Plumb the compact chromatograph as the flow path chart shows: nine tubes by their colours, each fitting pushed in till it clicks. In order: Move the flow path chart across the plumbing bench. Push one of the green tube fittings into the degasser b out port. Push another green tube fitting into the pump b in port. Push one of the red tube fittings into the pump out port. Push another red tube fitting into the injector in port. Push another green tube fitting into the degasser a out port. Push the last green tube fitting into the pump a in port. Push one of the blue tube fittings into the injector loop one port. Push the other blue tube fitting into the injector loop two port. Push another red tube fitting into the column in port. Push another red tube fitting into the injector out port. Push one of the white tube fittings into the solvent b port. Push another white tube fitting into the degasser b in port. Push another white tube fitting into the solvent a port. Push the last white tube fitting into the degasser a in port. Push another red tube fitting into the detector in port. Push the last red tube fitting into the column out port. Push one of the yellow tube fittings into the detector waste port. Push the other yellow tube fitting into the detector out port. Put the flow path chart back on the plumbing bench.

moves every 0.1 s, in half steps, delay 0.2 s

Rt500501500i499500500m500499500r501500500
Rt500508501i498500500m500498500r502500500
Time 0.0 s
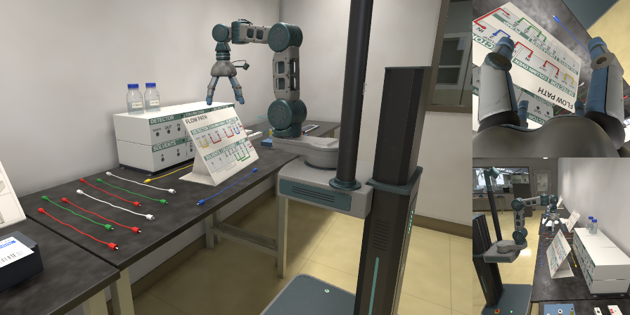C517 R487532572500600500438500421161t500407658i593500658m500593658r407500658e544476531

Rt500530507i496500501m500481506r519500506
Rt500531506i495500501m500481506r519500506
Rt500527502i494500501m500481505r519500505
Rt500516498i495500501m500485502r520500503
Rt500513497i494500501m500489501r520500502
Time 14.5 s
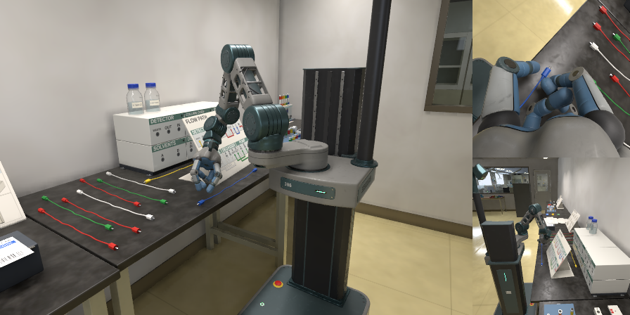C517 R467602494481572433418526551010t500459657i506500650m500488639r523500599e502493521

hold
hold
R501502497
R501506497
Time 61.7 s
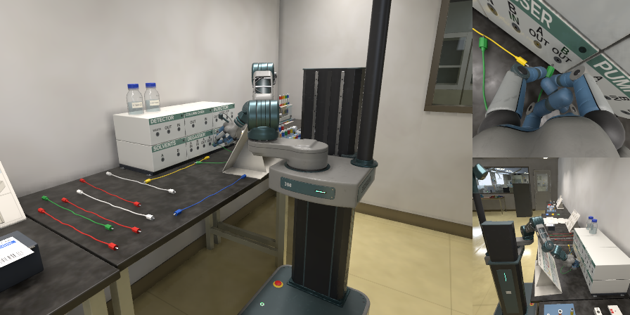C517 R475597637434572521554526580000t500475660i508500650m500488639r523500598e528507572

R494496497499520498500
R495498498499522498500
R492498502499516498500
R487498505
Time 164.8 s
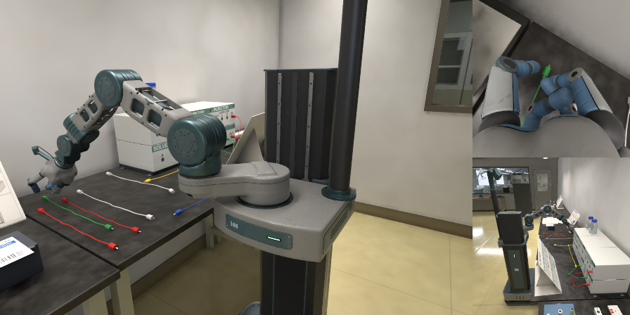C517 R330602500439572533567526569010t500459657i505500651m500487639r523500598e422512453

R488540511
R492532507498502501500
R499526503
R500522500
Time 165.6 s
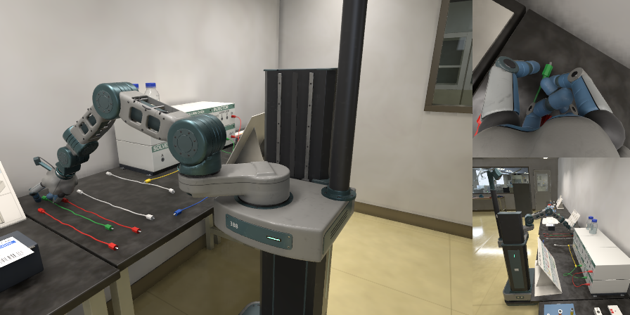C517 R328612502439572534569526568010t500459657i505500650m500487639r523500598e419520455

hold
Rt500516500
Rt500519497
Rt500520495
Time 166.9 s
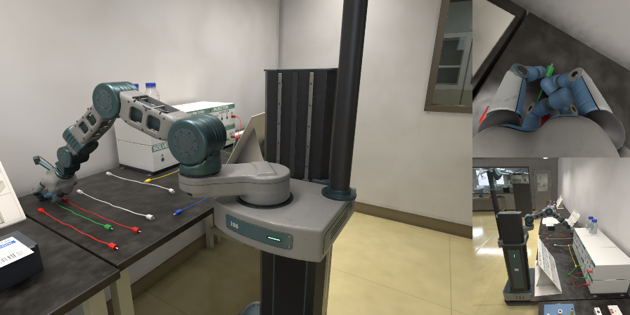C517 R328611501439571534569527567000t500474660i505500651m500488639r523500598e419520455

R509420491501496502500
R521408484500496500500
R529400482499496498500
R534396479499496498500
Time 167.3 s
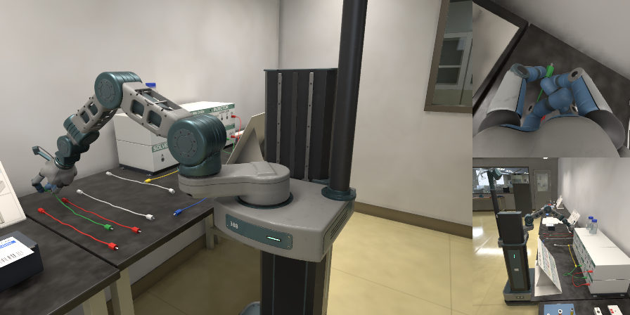C517 R330597500438571533567527569000t500474660i505500651m500488639r523500598e424509453

R535394476499494498500
R536394475500494500500
R538396474499494498500
R540398473501494497500
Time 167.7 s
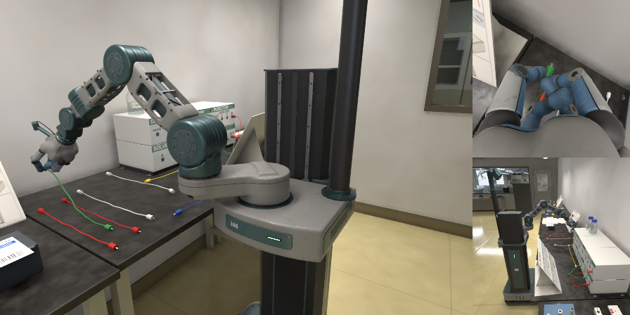C517 R337575495436571530564527571000t500474660i505500651m500488639r523500598e435494447

R543400474501494497500
R542400469499494498500
R547402469499494498500
R550406467499494498500
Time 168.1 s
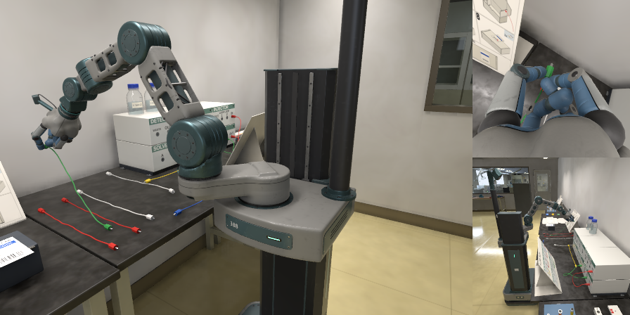C517 R346554489435571528561527574000t500474660i505500651m500488639r523500598e448484439

R553408464499492498500
R555410460499492498500
R558414461499492498500
R556422462499492498500
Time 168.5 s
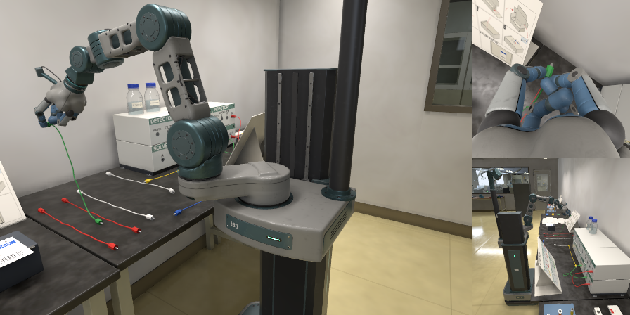C517 R357535482434571524558526577000t500474660i505500651m500488639r523500598e463478432

R546436467
R535454476499496498500
R520474487
hold
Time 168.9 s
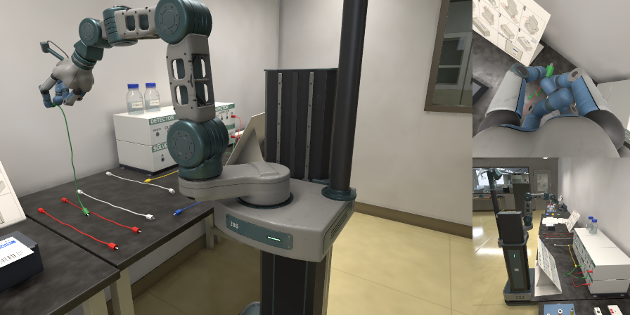C517 R367521475434571522554526580000t500474660i505500651m500488639r523500598e473476426

hold
hold
hold
hold
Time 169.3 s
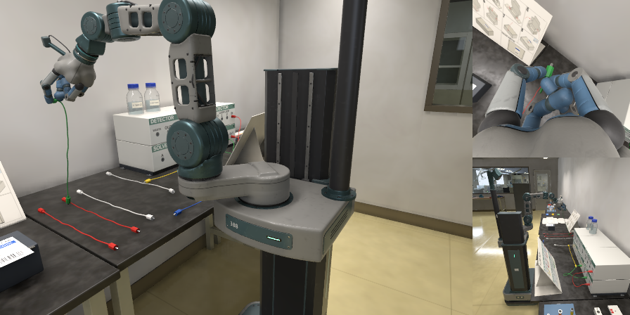C517 R368520475434572521554526580000t500474660i505500651m500488639r523500598e474476425

B495500500
B485500500
B474500501
B463500501
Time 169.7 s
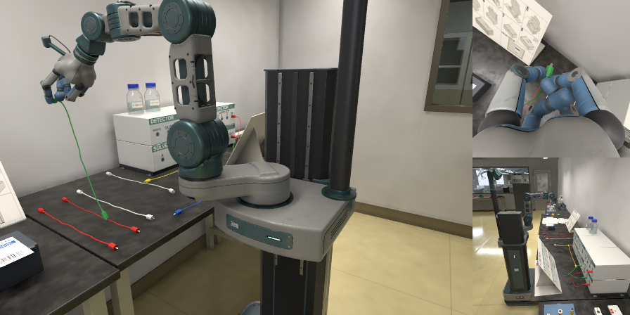C517 R370521476434572521554526580000t500474660i505500651m500488639r523500598e475476428

B454500502
B446500502
B440500502
B437500502
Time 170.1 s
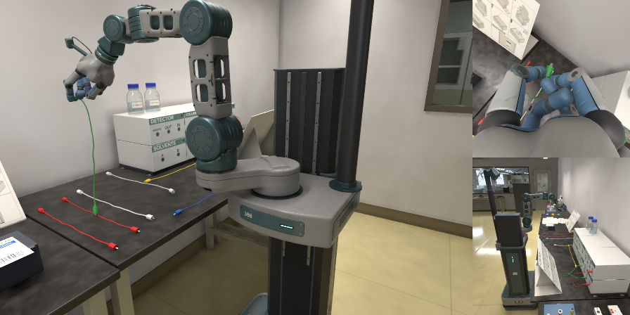C517 R381520492434572521554526580000t500474660i505500651m500488639r523500598e487476443

B436500503
B436500503
B438500502
B443500502
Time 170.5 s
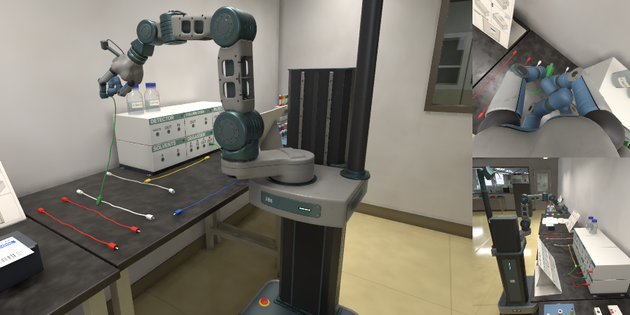C517 R397520514434572520553526580000t500474660i505500651m500488639r523500598e503476466

B451500502
B460500502
B469500501
B480500500
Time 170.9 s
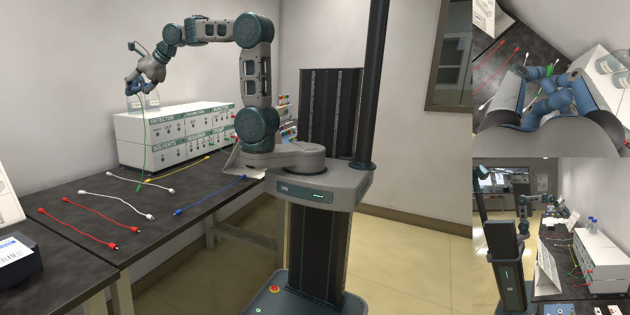C517 R409520532433572520553526581000t500474660i505500651m500488639r523500598e515476484

B491500500
hold
hold
hold
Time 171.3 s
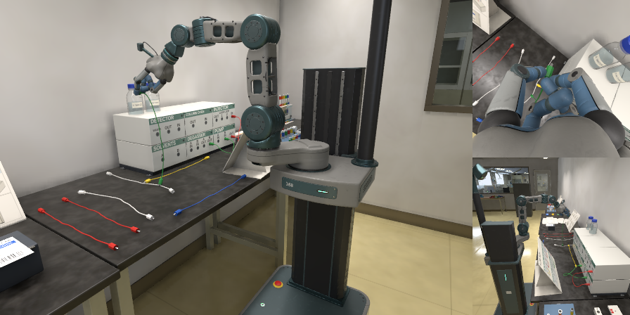C517 R412520536433572520553526581000t500474660i505500651m500488639r523500598e518476489

hold
hold
hold
hold
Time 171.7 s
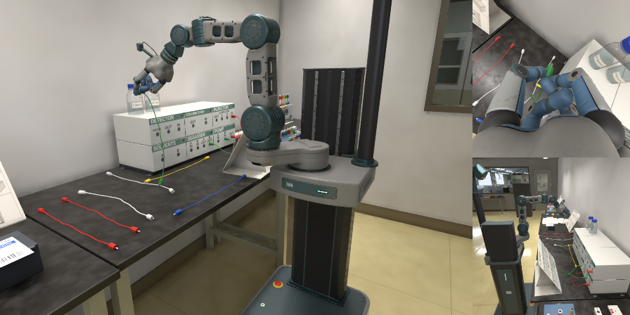C517 R412520536433572520553526581000t500474660i505500651m500488639r523500598e518476488

R512504518
R524508541
R539512568
R547514584
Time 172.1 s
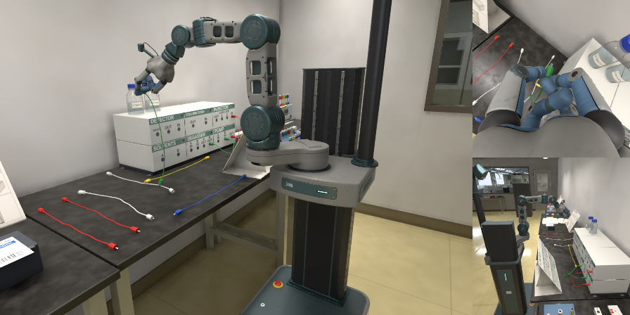C517 R414521540434572520553526581000t500474660i505500651m500488639r523500598e519476490

R554518591
R556520595
R559522593
R563524589500502500500
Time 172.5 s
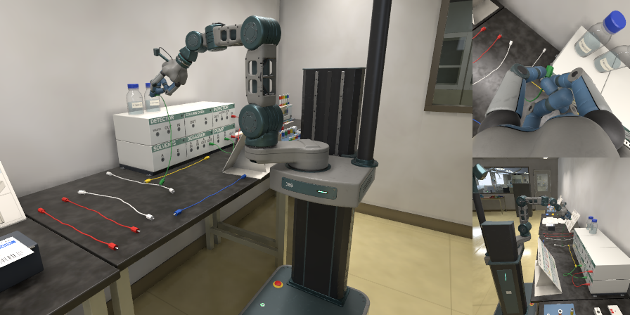C517 R425525558433572520553526581000t500474660i505500651m500488639r523500598e519476497

R571528582
R575530573
R583536562
R588540555
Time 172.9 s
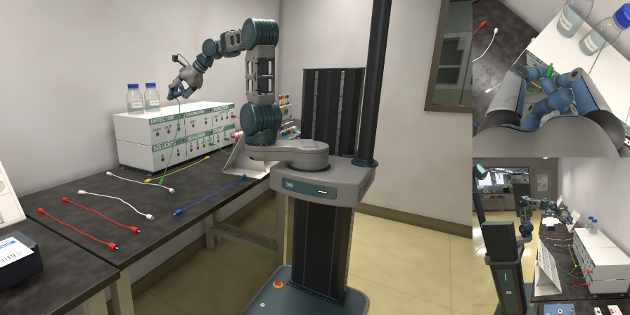C517 R439530576433572521553526580000t500474660i505500651m500488639r523500598e519476505

R590542549
R590544549
R590544549
R588544550
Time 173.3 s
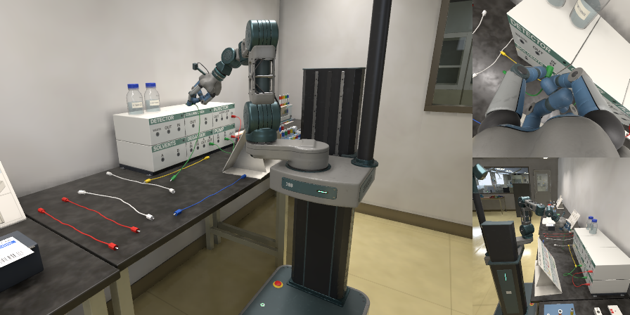C517 R457539587433571521553526580000t500474660i505500651m500488639r523500598e522476512

R584546555
R577548563
R570552571
R563552575
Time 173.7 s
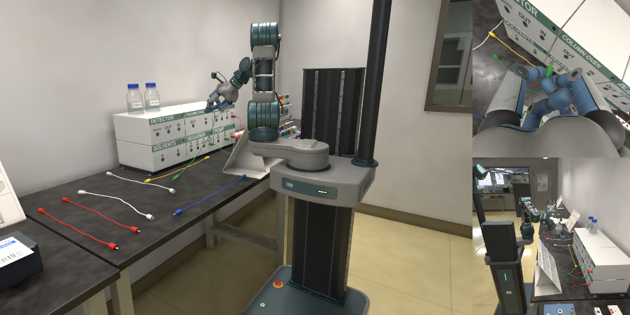C517 R475549599433572521553526580000t500474660i505500651m500488639r523500598e526476525

R555554577500502500500
R549554583
R545556585
R544556586
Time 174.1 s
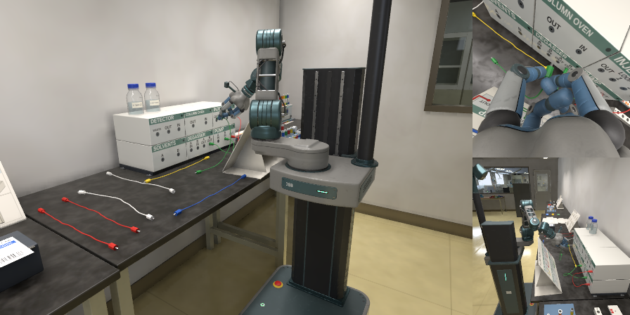C517 R487560616433572521554526580000t500474660i505500651m500488639r523500598e533480545

R542556586
R537556582
R515562562
R488564533
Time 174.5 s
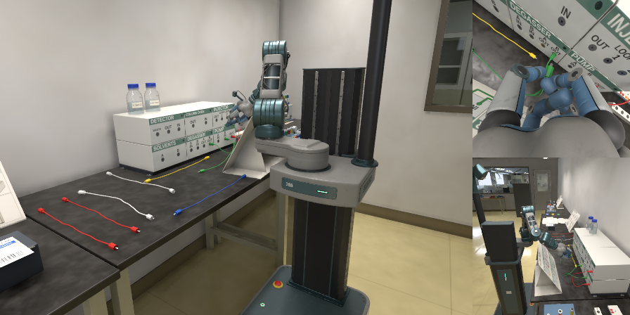C517 R495572634433572521554527580000t500474660i505500651m500488639r523500598e540490565

R457556496
R438544470
R430536454
R429534452
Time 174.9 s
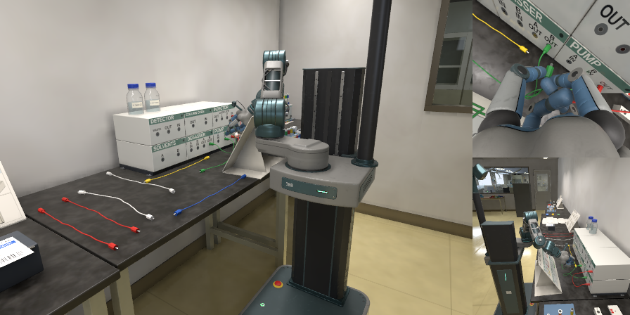C517 R490583637433572521553527580000t500474660i505500651m500488639r523500598e540495571

R432538457
R436540466
R445538482
R456534494
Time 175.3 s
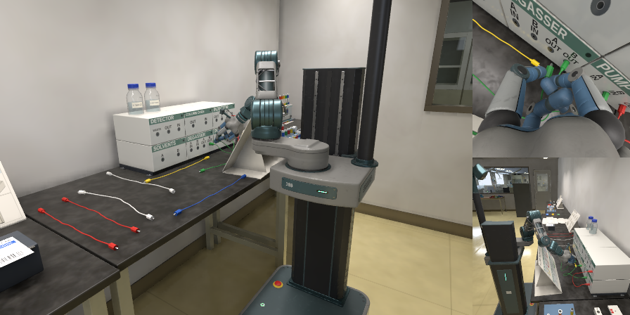C517 R474592627434572521554526580000t500474660i505500651m500488639r523500598e529496567

R475520500
hold
R500498500
hold
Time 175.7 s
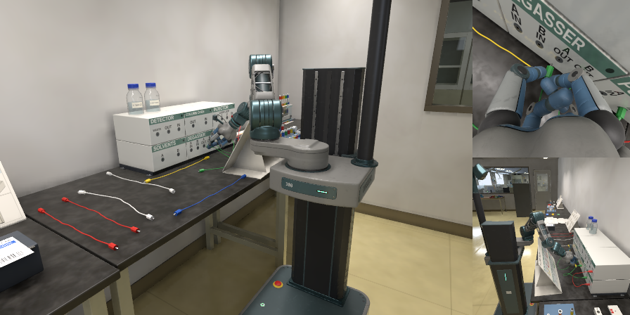C517 R468597626434572521554526580000t500474660i505500651m500488639r523500598e525499569

hold
hold
hold
R498500501500508500500
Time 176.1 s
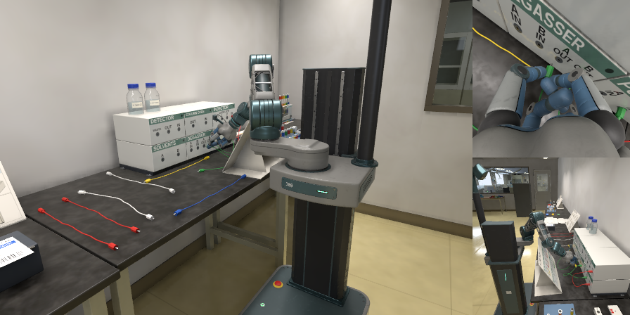C517 R468597626434572521554526580000t500474660i505500651m500488639r523500598e525499569

R498500501499516498500
R496498497499524498500
R495498498499528498500
R493498499499526498500
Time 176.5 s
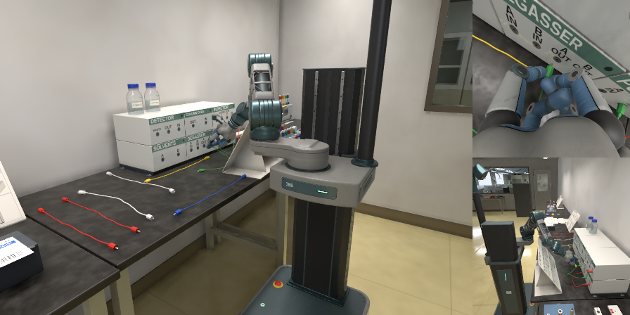C517 R468597626437572528562526574000t500474660i505500651m500488639r523500598e523497566

R492498502499520498500
R491500505499512498500
R490500507
R489500508502502499500
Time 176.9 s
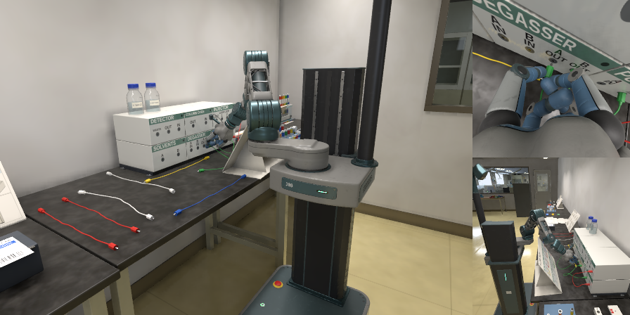C517 R466597627442573536572526564000t500474660i505500651m500488639r523500598e519495561

R492498506
R492498506
hold
hold
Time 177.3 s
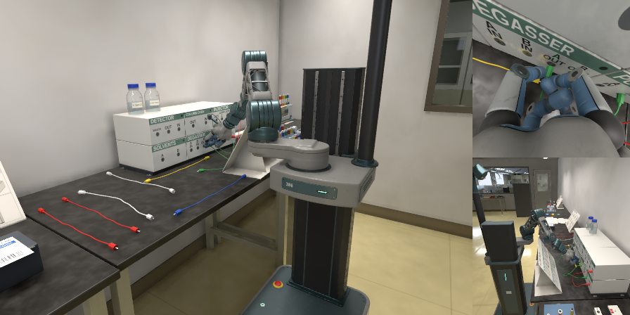C517 R465596628443573537573526563000t500474660i505500651m500488639r523500598e518496561

R491500505500502500500
R490500507500504500500
R489500508
R487500509
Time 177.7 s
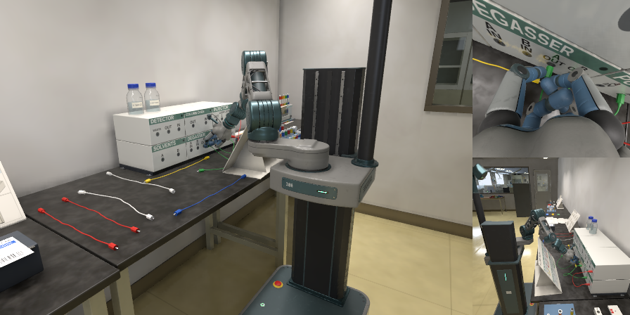C517 R465597628443573537574526563000t500474660i505500651m500488639r523500598e517496561

R487500509
R485500510
hold
hold
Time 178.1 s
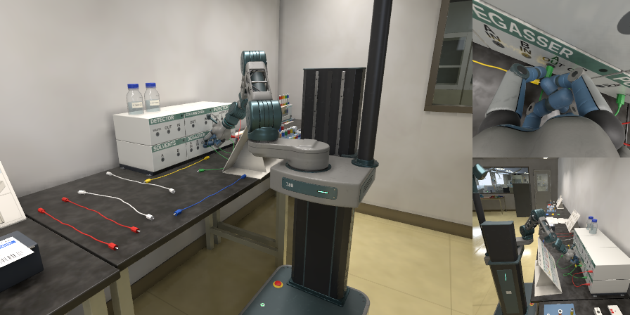C517 R464596628443574537574526562000t500474660i505500650m500487638r523500598e517496561

hold
hold
R499500503
R504500498
hold
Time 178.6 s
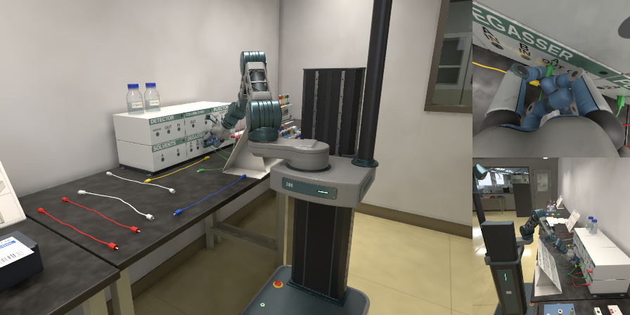C517 R464597629443574537574526562000t500474660i505500650m500487638r523500598e516496561

hold
R504500498499500498500t500489500i489500494
Rt500488497i485500489
Rt500490496
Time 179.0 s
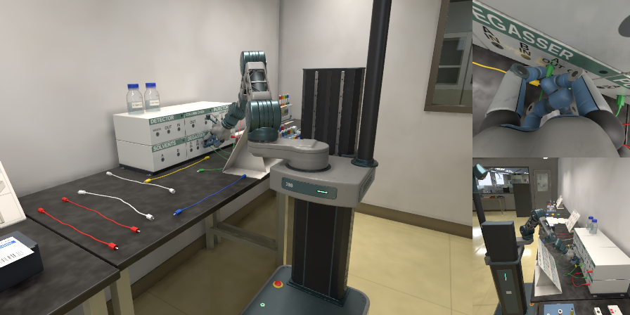C517 R464597628443573538574526562000t500474660i506500651m500488639r523500598e517496561

Rt500486497
Rt500491500
Rt500496501
Rt500502501
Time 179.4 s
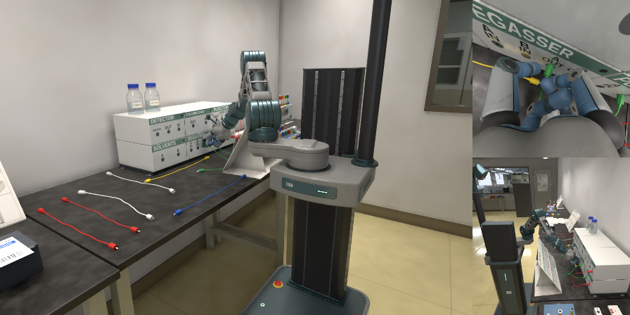C517 R464597628444574537574525562012t500457656i505500651m500487639r523500598e517496560

hold
hold
hold
R510486493
R522470486
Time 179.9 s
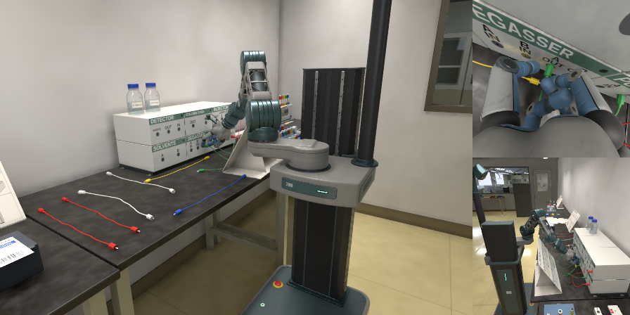C517 R464597628444574537574525562010t500459657i505500651m500487639r523500598e517496560

R534458475
R544454463
R547456452
R548460449
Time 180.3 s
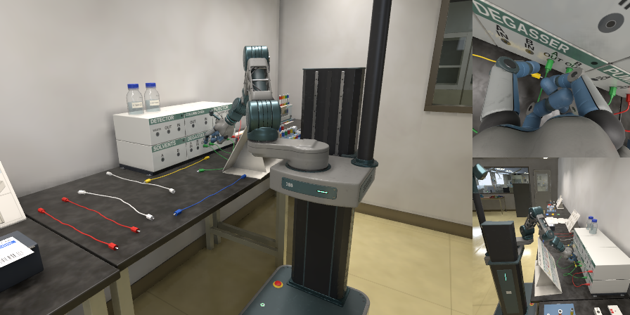C517 R471589623444574538574525562010t500459657i505500651m500487639r523500598e520489553

R542468455
R531476465
R516488480
hold
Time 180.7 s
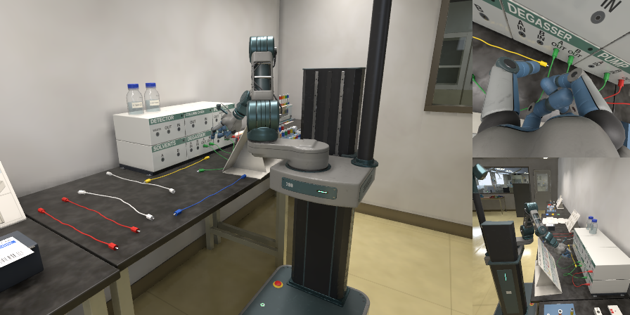C517 R480582614444573538574525562010t500459657i505500651m500487639r523500598e525483543

hold
hold
hold
R497500499500498500500
R488508495499490498500
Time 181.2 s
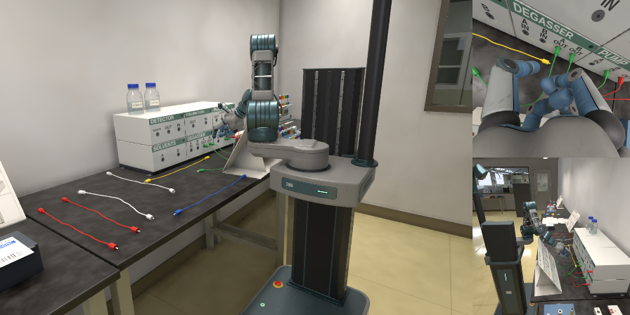C517 R480582613444574537574525562010t500459657i505500651m500487639r523500598e525483542

R473520483498474496500
R456534469496456493500e499512548
R444544455496438493500e498520569
R441550441495426496500e495530580
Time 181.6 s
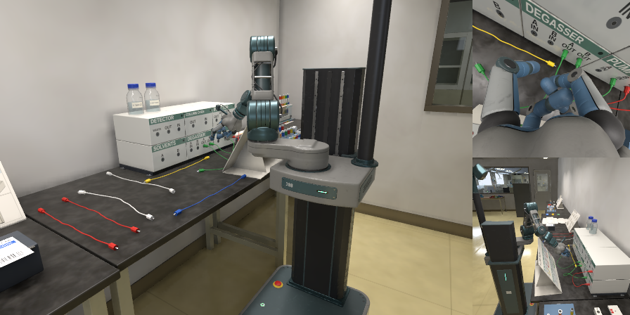C517 R476584611441575529566524571010t500459657i505500651m500487639r523500598e525484545

R447550426496416500500e493538583
R457546416497412504500e490542583
R471542416498416508500e490542574
R482534421497424511500e489540565
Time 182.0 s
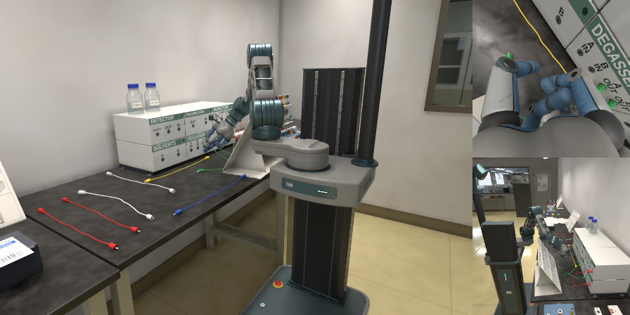C517 R464596594437577488512525596010t500459657i505500651m500487639r523500598e522492564

R494524433497438511500e492534552
R501516452498454508500
R503510471498474505500
R501504488499490503500
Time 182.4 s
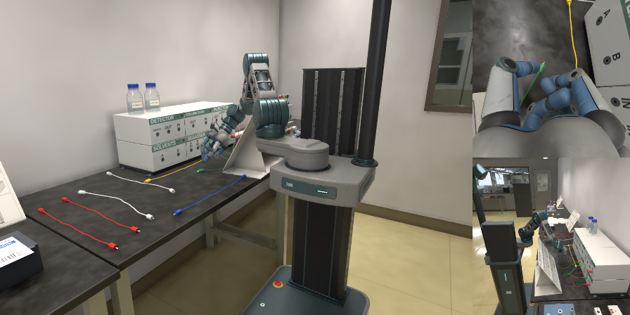C517 R462602579445573459466526590010t500459657i505500651m500487639r523500598e520498575

hold
hold
R491516496500498500500
R484534491500496500500
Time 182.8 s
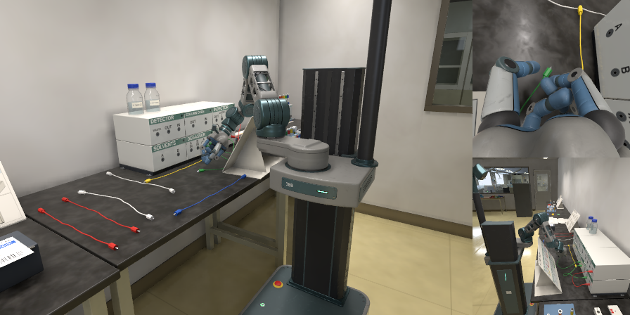C517 R462602577446572456462526589010t500459657i505500651m500487639r523500598e520499576

R484538491499496498500
R490532494
R496526497
R499522498
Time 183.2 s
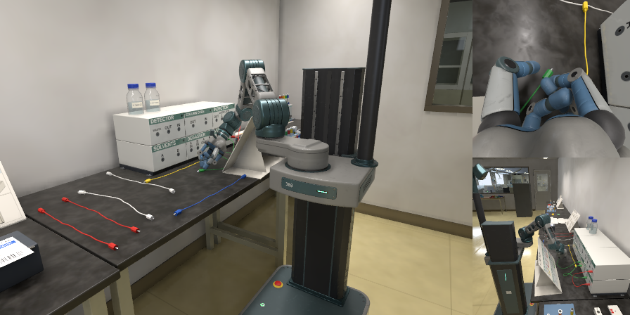C517 R460609576448572454460527588010t500459657i505500651m500487639r523500598e516505578

hold
hold
R500500500
hold
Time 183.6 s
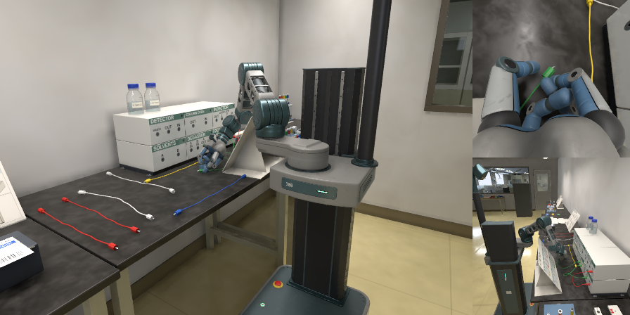C517 R460612575448572454460526588010t500459657i505500651m500487639r523500598e516506579

hold
hold
hold
Rt500516500
Rt500514501
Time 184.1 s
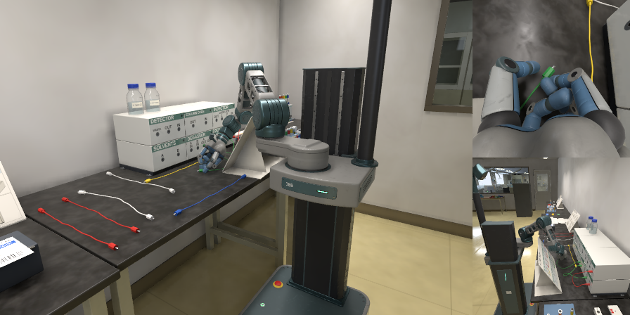C517 R459612575448572454460526588010t500459657i505500651m500487638r523500598e516506579

Rt500515500
Rt500516499
Rt500516498
Rt500518496
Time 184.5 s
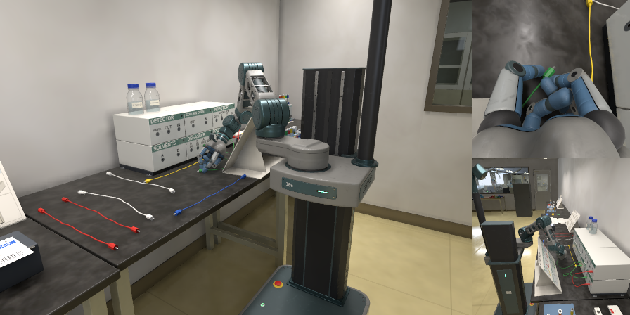C517 R460611575448572454460527588000t500471659i505500651m500487638r523500598e516506579

Rt500523492
Rt500528487
R498506501503500501500t500530484
hold
